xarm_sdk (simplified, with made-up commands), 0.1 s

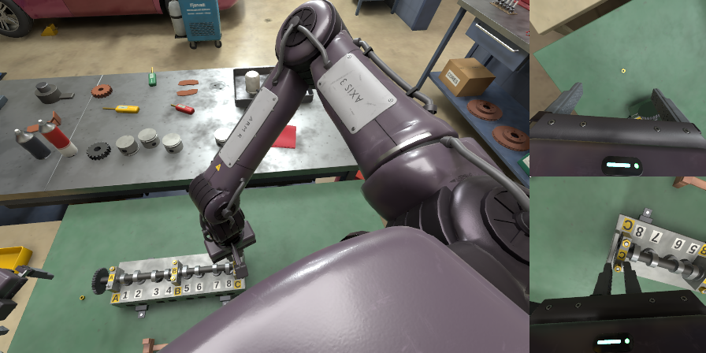R 332 -103 142, 0 0 -100, 14 99 -1, 17. L 505 339 185, 17 -1 -98, 49 -87 9, 110. Base. Head -36 54. Camera 115 -43 793, 47 -35 -81, -59 -81 0
right.set_servo_cartesian([332.4, -103.4, 142.1, -179.7, -0.1, 171.9])
right.set_gripper_position(135)
left.set_servo_cartesian([505.4, 339.5, 185.4, 174.8, -8.5, 30.1])
left.set_gripper_position(850)
base.move(0.0, 0.0, 0.0)
head.move(-36.0, 54.0)

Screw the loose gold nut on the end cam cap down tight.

right.set_servo_cartesian([332.5, -102.9, 142.4, -179.7, -0.1, 171.8])
right.set_gripper_position(3)
left.set_servo_cartesian([505.3, 339.8, 185.4, 174.7, -8.5, 30.1])
base.move(0.0, 0.1, 0.0)
